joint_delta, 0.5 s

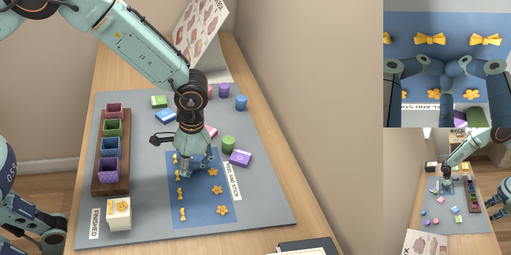R joints 11 46 83 2 43 -69, 559 -113 12, 1 0 -100, 54 84 0, 1, tips 0 -12 132, 6 2 132, -6 3 132. Torso joints 291. Base. Camera 438 -690 673, 15 74 -66, 98 -20 1

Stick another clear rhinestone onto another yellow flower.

R500500499499502501499t500515491i486492486m515492486 B500500500
